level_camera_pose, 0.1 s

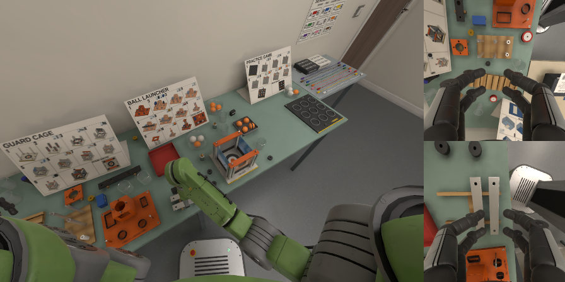R -100 730 224, 0 100 0, 39 0 -92, 30, tips 19 -23 146, 18 23 147, -18 23 146, -18 -23 147. L -626 546 87, 1 100 0, 52 0 -86, 30, tips 18 23 146, 18 -23 147, -18 -23 147, -18 23 146. Base. Camera 830, 0 81 58, 100 0 0
R475683306500600500539500408030t500500500i500500500m500500500r500500500 L343636272501600500552500414030t500500500i500500500m500500500r500500500 B500500500

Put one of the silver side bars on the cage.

R475685306500600500538500408030 L343637272501600500552500414031m500501500
